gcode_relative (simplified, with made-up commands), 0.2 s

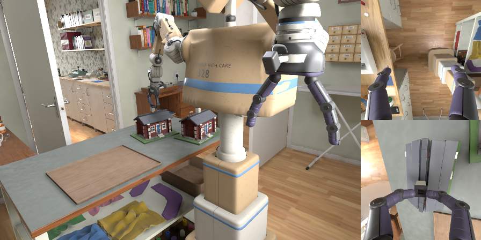R -106 -657 195, -5 -31 -95, 15 94 -32, 20, tips 0 -19 130, 0 18 131. L 408 390 418, 0 0 -100, 0 -100 0, 126, tips 0 75 146, 0 -74 147. Base. Camera 840 558 575, -67 -68 -30, -70 71 -5

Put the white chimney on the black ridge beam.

T1 G91 G1 X-0.4 Y-0.9 Z-1.1 A2.1 B-0.6 C0.0 S5.1
